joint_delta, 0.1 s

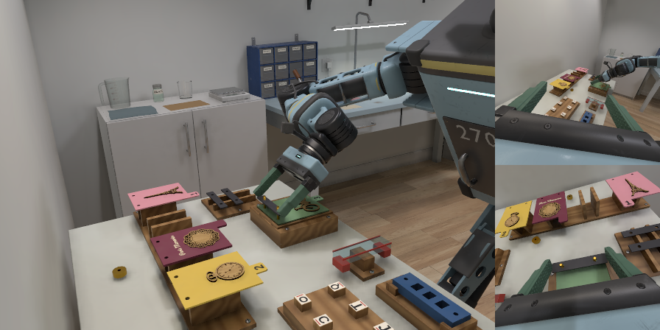R joints 96 51 -81 133 -160 83 81, 532 -194 75, 79 1 -62, 1 -100 0, 99. L joints 8 72 39 127 -41 45 -60, 433 292 285, 47 -87 -13, -88 -45 -17, 110. Torso joints 344. Base. Camera 890 516 451, -37 -86 -35, -91 42 -6

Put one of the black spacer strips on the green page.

R497501499500497499501490 B500500500
